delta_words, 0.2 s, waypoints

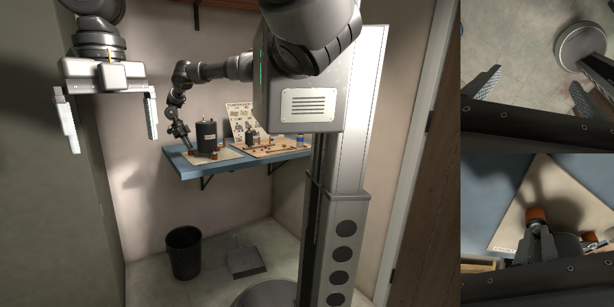R -236 301 1172, 44 89 -13, 29 0 96, 13. L -191 73 353, 0 100 1, 74 0 68, 110. Base. Camera 356, -1 28 96, 100 3 0

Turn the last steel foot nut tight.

R right 2 down 1 away 1 cw 29 close 13 L right 0 B500500500
